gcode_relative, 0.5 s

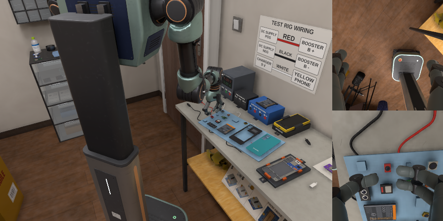R 455 -232 41, 0 0 -100, 88 -47 0, 25, tips 0 -22 130, 12 20 131, -12 20 131. L 540 308 251, 0 0 -100, 0 -100 0, 126, tips 0 75 145, 12 -74 147, -12 -74 147. Base. Camera -626 -538 775, 74 41 -54, 45 -89 -6

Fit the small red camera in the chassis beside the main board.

T1 G91 G1 X0.7 Y1.0 Z-3.6 A-0.2 B0.4 C0.4 S25.0
